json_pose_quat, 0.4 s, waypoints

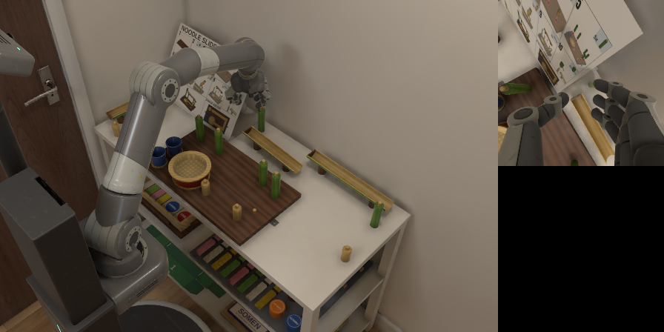R 753 209 194, 27 28 -92, 83 -56 8, 43, tips 0 -34 176, 30 32 178, 0 32 179, -30 32 178. Base. Camera -287 -853 1371, 49 50 -71, 71 -70 0
{"arm": {"position": [0.753, 0.209, 0.194], "rotation": [0.059, -0.861, -0.468, -0.190], "gripper": 0.043, "thumb": [0.000, -0.034, 0.176], "index": [0.030, 0.032, 0.178], "middle": [0.000, 0.032, 0.179], "ring": [-0.030, 0.032, 0.178]}, "base": [0.000, 0.000, 0.000]}

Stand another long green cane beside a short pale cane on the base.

{"arm": {"position": [0.817, 0.207, 0.164], "rotation": [0.091, -0.842, -0.473, -0.242]}, "base": [0.000, 0.000, -0.001]}
